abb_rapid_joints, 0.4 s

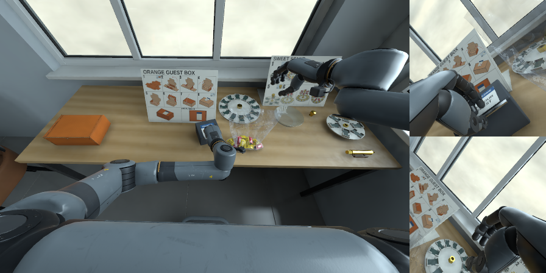R joints 17 117 -24 135 49 -16 62, 549 -250 1145, 36 13 -92, 85 36 38, 30, tips 17 24 124, 26 70 124, 6 70 125, -15 70 121. L joints 38 19 -80 95 -24 -97 102, 528 -24 874, 45 15 -88, -84 -27 -47, 10, tips 17 -32 123, 25 -60 124, 6 -56 125, -13 -40 67. Torso joints 690. Base. Head 1 55. Camera 123 1 1434, 58 1 -82, 2 -100 0
T_ROB_R: MoveAbsJ [16.6,116.9,-23.6,135.2,49.5,-16.3,62.2], vmax, fine, tool0;
T_ROB_R: g_MoveTo 29.8;
T_ROB_R: Set_thumb [16.9,23.6,123.8];
T_ROB_R: Set_index [25.6,69.6,124.4];
T_ROB_R: Set_middle [5.6,70.2,124.9];
T_ROB_R: Set_ring [-14.7,70.2,121.1];
T_ROB_L: MoveAbsJ [37.5,19.0,-79.6,94.7,-23.8,-96.6,102.1], vmax, fine, tool0;
T_ROB_L: g_MoveTo 10.2;
T_ROB_L: Set_thumb [16.7,-31.6,123.4];
T_ROB_L: Set_index [24.7,-60.3,124.5];
T_ROB_L: Set_middle [5.6,-56.3,124.9];
T_ROB_L: Set_ring [-13.1,-40.3,66.6];
Set_torso [690.1];
Set_base [0.0,0.0,0.0];
Set_head [1.4,54.6];

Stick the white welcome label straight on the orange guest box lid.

T_ROB_R: MoveAbsJ [16.5,116.8,-23.5,135.2,49.5,-16.4,62.1], vmax, fine, tool0;
T_ROB_R: g_MoveTo 30.3;
T_ROB_R: Set_thumb [17.0,23.0,123.6];
T_ROB_R: Set_index [25.5,69.8,124.4];
T_ROB_R: Set_middle [5.6,70.3,124.3];
T_ROB_R: Set_ring [-14.9,70.2,121.1];
T_ROB_L: MoveAbsJ [37.5,19.1,-79.6,94.9,-23.9,-96.8,102.0], vmax, fine, tool0;
T_ROB_L: g_MoveTo 0.3;
T_ROB_L: Set_thumb [16.7,-35.2,123.4];
T_ROB_L: Set_index [24.5,-52.9,124.6];
T_ROB_L: Set_middle [5.6,-51.0,124.8];
T_ROB_L: Set_ring [-13.1,-40.3,66.7];
